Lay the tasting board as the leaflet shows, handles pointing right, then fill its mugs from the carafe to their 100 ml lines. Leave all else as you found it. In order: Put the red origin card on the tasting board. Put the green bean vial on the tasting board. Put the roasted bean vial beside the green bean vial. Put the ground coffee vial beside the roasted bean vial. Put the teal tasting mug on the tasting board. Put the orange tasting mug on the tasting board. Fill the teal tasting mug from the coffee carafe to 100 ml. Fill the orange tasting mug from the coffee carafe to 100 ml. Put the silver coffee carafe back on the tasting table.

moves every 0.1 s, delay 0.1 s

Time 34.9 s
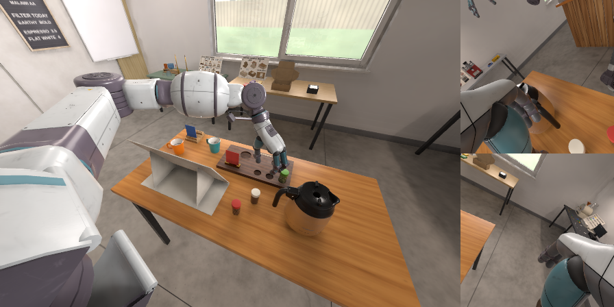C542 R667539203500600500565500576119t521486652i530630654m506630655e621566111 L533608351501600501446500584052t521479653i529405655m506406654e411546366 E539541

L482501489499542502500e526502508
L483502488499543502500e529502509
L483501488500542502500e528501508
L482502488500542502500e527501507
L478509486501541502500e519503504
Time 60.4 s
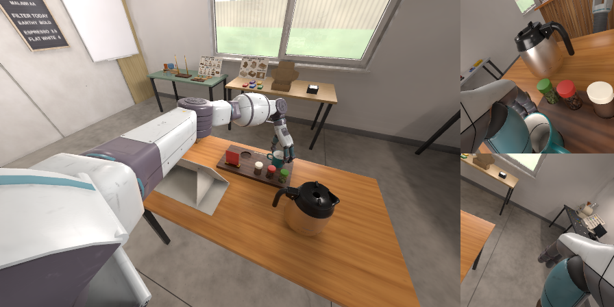C542 R667540203500600500565500576119t521486652i530630654m506630655e621566111 L568643402500600500456500590066t521485653i530397655m506397654e471565368 E539541

hold
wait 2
L501500500t500492500i500506500m500503500
Lt499500500i500501500m500501500
L500500500t500501500i500499500m500499500
hold
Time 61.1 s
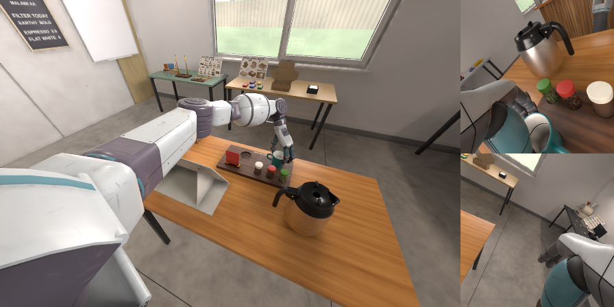C542 R667539203500600500565500576119t521486652i530630654m506630655e621566111 L568643402500600500456500590070t521487653i530396655m505396654e471565368 E539541

Lt500500499i500499500m500499500
Lt500501500i500499500m500498500
Lt500505500i500495500m500495500
Lt500509501i500491500m500491500
Lt500510500i500490500m500491500
Lt500507500i500495500
Lm500498500
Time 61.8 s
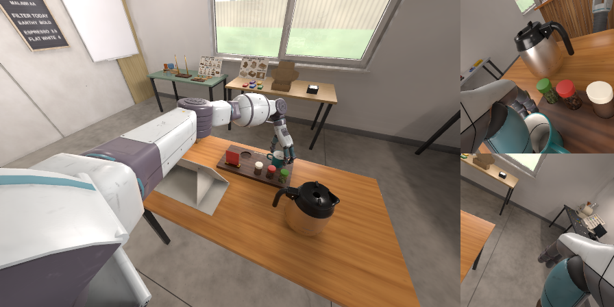C542 R667539203500600500565500576119t521486652i530630654m506630655e621566111 L568643402500600500456500590091t521497653i530385655m505386654e471565368 E539541

hold
L500492500
L499478500e494487504
L486469504500496500500e476482507
L463470508500490500500e451482509
L443476513499485500500e429486506
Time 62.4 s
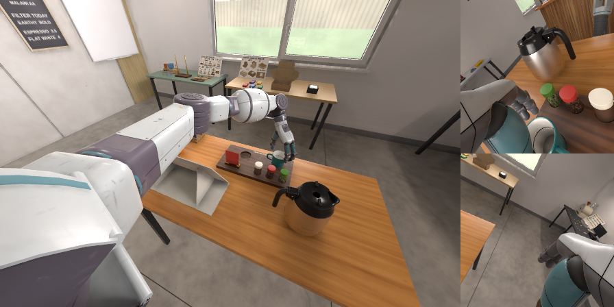C542 R667539203499600500565500576119t521486652i530630654m506630655e621566111 L564634403500600501453500588093t521499653i530385655m505385654e460559370 E539541

L432480516499481500500e419487501
L428487516499478500500e416491495
L428491516499475500500e416491489
L428497515499472500500e419492484
L428500516499471500500e421493478
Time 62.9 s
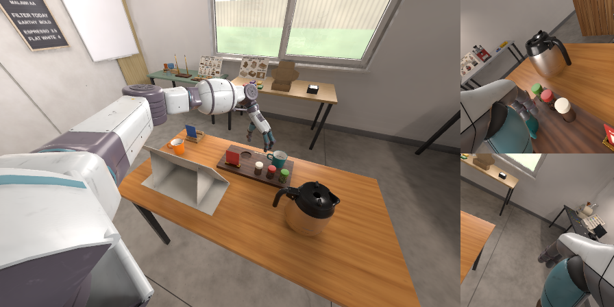C542 R667539203500600500565500576119t521486652i530630654m506630655e621566111 L531627411499600500424499565093t521499653i530385655m505385654e420553368 E539541

L428499517500471499500e425492474
L428500517500471499500e431492471
L428499516500471499500e435491468
L428499516500471500500e441491466
L428501516500471500500e446491465
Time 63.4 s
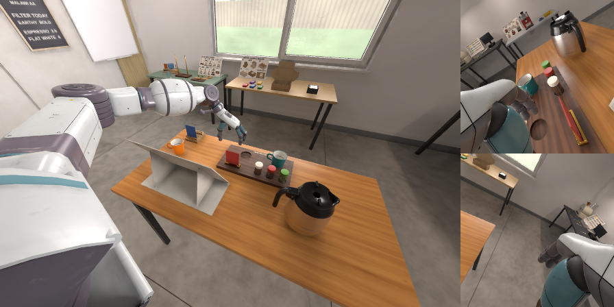C542 R667539203500600500565500576119t521486652i530630654m506630655e621566111 L494627420500600500402500519093t521499653i530385655m505385654e386549354 E539541

L429499516500471499500
L428501515500471500500
L428499516500471500500
L428501516500473500500
L429504516500476500500
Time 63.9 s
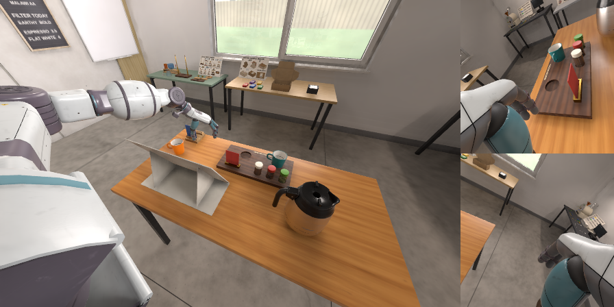C542 R667539203500600500565500576119t521486652i530630654m506630655e621566111 L458627429500600499405500468093t521499653i530385655m505385654e363545337 E539541

L430507516501480500500
L430511516501484501500
L438513514501488501500
L455515510500492500500
L474512506500496500500
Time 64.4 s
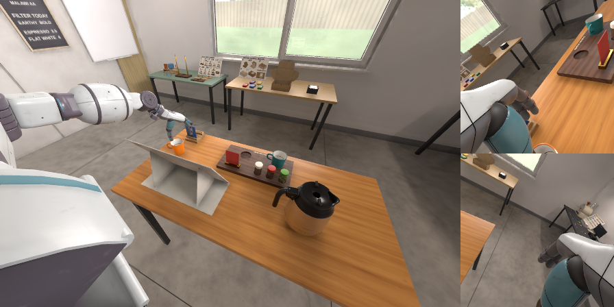C542 R667539203500600500565500576119t521486652i530630654m506630655e621566111 L423632438501600500420500440093t521499653i530385655m505385654e355542328 E539541

L490507503
hold
hold
hold
L499512498
